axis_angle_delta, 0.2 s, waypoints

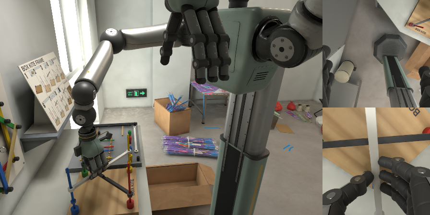R 573 -104 145, -3 2 -100, -44 90 3, 6, tips 0 -13 144, 23 12 146, 0 11 147, -23 11 146. L 440 260 603, 0 0 -100, 0 -100 0, 126, tips 0 76 145, 23 -74 147, 0 -74 147, -23 -74 147. Base. Camera 657 570 670, -44 -81 -38, -88 47 2

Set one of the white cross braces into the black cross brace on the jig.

right position: 0.0 0.1 -2.5; rotation: 0.14 -0.95 -0.26 0.2; gripper: 0.0; thumb: 0.0 1.7 -0.9; index: 0.0 -0.9 -0.4; middle: 0.0 -1.4 -0.6; ring: 0.0 -1.0 -0.5
left position: 0.0 0.0 0.0
base: 0.0 0.0 0.0
